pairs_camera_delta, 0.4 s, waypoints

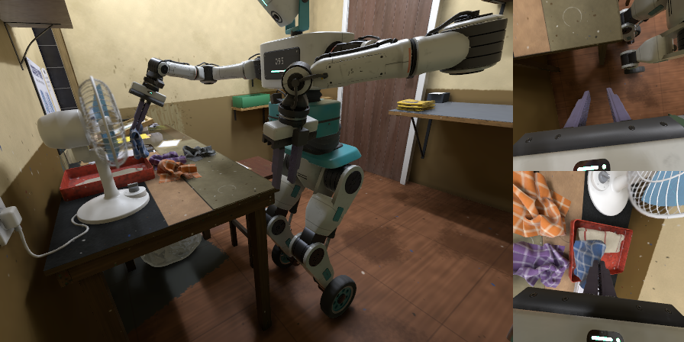R -495 -179 996, -40 91 8, -75 -27 -60, 3. L 73 25 646, -5 84 54, 84 -25 48, 40. Base. Camera 1134, -6 -92 -38

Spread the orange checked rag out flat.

R: position x=+73 y=+12 z=-42 rotation rx=-0.3 ry=-0.1 rz=+0.1 grip=+1 | L: position x=+0 y=+0 z=+1 | base forward=+0 left=+0 turn_left=+0.0
